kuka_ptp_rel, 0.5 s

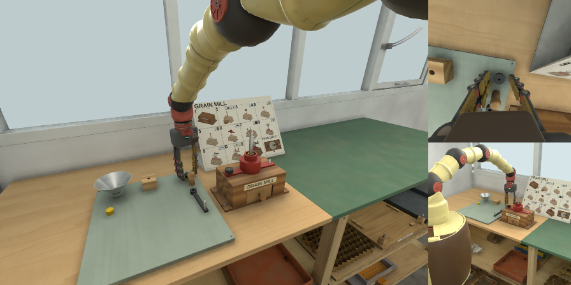R joints 16 64 16 43 0 57 -7, 801 -220 26, -1 0 -100, -15 -99 1, 48. Torso joints 342. Base. Camera 231 163 428, 68 -63 -38, -69 -73 -2

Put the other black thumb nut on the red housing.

PTP_REL {A1 0.11, A2 0.37, A3 -0.19, A4 -0.30, A5 0.52, A6 0.35, A7 -0.80}
GRIP(3.3)
